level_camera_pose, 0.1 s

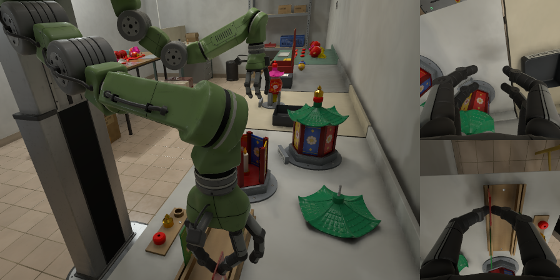R -4 372 316, 0 100 0, -94 0 34, 0, tips 19 -6 146, 18 8 146, -18 51 146, -18 -51 147. L 170 291 1003, 6 100 -4, 56 0 83, 44, tips 18 30 147, 18 -30 146, -18 -30 147, -18 30 147. Base. Camera 473, -3 43 90, 100 6 0
R499593329500600500406500534000t500500500i500500500m500500500r500500500 L542573501506600496556500583044t500500500i500500500m500500500r500500500 B500500500

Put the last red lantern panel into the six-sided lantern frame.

R499590329500600500406500535000t500514492i500481490m500500501 Lm500500499
